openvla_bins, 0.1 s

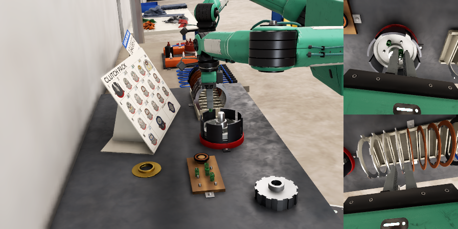R 148 -198 1477, 8 92 38, -4 -38 92, 16. L 131 -36 1245, 8 92 38, 11 -39 91, 11. Camera 1450, -7 -92 -39

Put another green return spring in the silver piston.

128 128 128 128 128 128 38 129 136 131 128 128 128 0
